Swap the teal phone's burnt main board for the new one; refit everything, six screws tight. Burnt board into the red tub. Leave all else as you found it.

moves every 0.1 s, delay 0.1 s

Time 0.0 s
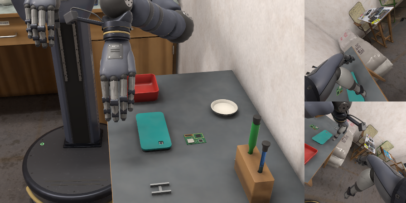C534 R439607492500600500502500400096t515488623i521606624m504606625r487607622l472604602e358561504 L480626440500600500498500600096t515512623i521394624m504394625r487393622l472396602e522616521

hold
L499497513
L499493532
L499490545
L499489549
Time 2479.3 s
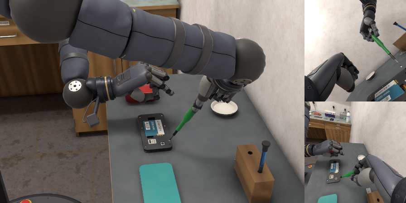C534 R527619424462591515538500593001t516537624i516562625m507545563r490543556l478542551e469546376 L513632458585549519449586506000t521456581i517452624m506456574r490460566l477462560e442595521

R505504496501506506500
R505503496500505505500
R503503497500504504500
R502501499500503503500
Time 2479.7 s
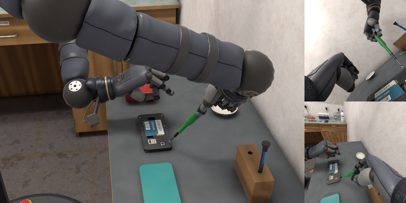C534 R530621422455587520546504589001t516537624i516562625m507545563r490543556l478542551e472549382 L513632458585549519449586506000t521456581i517452624m506456574r490460566l477462560e442595521

R501501499
R501500499
R500500499500500500500
hold
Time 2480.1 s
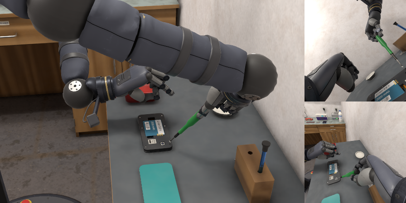C534 R530622422453586521548505588001t516537624i516562625m507545563r490543556l478542551e472549382 L513632458585549519449586506000t521456581i517452624m506456574r490460566l477462560e442595521

hold
R499501501
hold
R499502500
R499502500
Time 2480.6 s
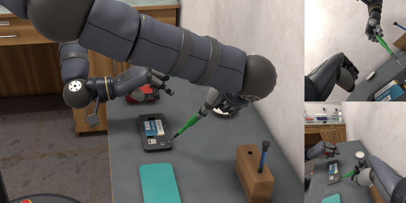C534 R530622422453586521548505588001t516537624i516562625m507545563r490543556l478542551e472549382 L513632458585549519449586506000t521456581i517452624m506456574r490460566l477462560e442595521

R499502500
hold
hold
hold
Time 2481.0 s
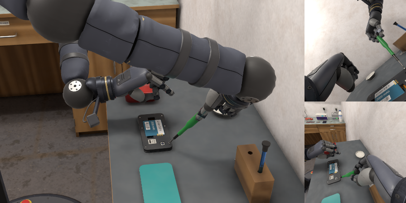C534 R530623422453586521548505588001t516537624i516562625m507545563r490543556l478542551e472550383 L513632458585549519449586506000t521456581i517452624m506456574r490460566l477462560e442595521

hold
R500501500
hold
R500501500
hold
R500501501
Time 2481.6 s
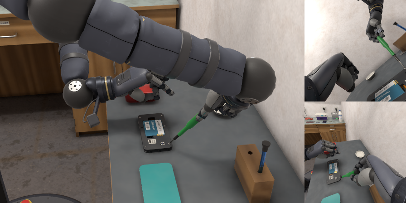C534 R530623421453586521548505588001t516537624i516562625m507545563r490543556l478542551e472550383 L513632458585549519449586506000t521456581i517452624m506456574r490460566l477462560e442595521

hold
R500500500
hold
hold
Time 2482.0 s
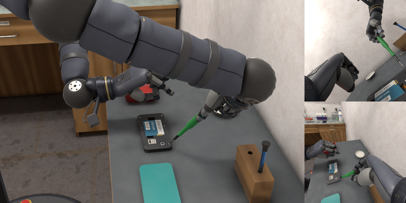C534 R530623422453586521548505588001t516537624i516562625m507545563r490543556l478542551e472550383 L513632458585549519449586506000t521456581i517452624m506456574r490460566l477462560e442594521

hold
R500500500
hold
hold
hold
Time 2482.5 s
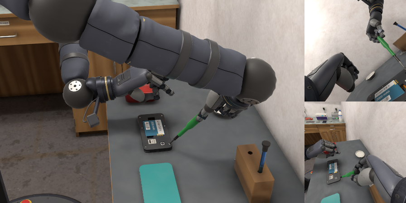C534 R530623421453586521548505588001t516537624i516562625m507545563r490543556l478542551e472550384 L513632458585549519449586506000t521456581i517452624m506456574r490460566l477462560e442595521

hold
hold
hold
R500500500
hold
hold
R500500500
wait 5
R500499500
hold
hold
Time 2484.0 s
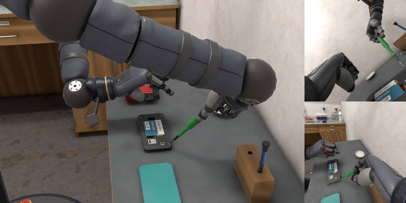C534 R530623421453586521548505588001t516537624i516562625m507545563r490543556l478542551e472550384 L513632458585549519449586506000t521456581i517452624m506456574r490460566l477462560e442595521

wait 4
R500500500
hold
hold
hold
